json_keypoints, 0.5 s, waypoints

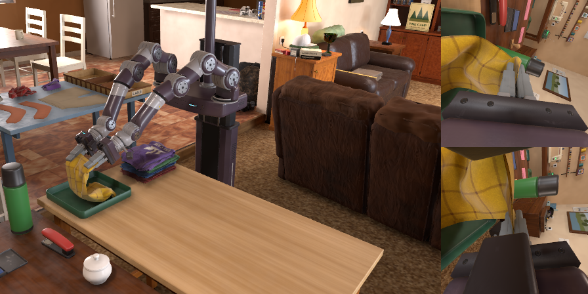R 744 -69 960, 91 9 -41, 41 0 91, 7. L 750 49 971, 91 -11 -40, 40 -1 91, 7. Base. Camera 1645 1269 1711, -75 -52 -40, -58 81 5
{"right": {"points": [634.9, -79.3, 1009.0, 738.5, -68.5, 947.9, 749.4, -68.5, 972.1]}, "left": {"points": [640.4, 62.2, 1019.2, 754.9, 49.3, 983.2, 744.1, 49.5, 958.6]}, "base": [0.0, 0.0, 0.000]}

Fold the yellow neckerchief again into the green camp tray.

{"right": {"points": [660.5, -79.5, 984.1, 764.8, -69.0, 924.5, 774.6, -68.9, 946.6]}, "left": {"points": [666.2, 63.8, 995.8, 780.6, 50.2, 959.7, 769.8, 50.5, 935.3]}, "base": [0.2, -0.5, 0.000]}
